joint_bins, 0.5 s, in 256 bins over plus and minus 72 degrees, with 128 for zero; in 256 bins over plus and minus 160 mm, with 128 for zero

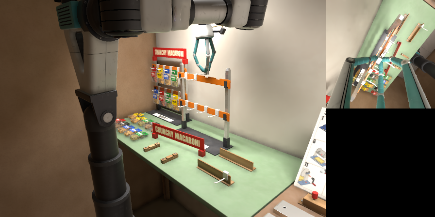R joints 88 19 -78 77 -96 99 61, 564 19 374, 3 0 -100, -100 5 -3, 8, tips 0 -17 200, 5 5 200, -6 4 200. Torso joints 527. Base. Camera -286 -738 572, 58 75 -32, 78 -63 -6

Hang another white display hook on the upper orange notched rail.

125 127 128 124 130 127 122 0 128 128 128 128 128 128 128 128 128 128 128 128 128
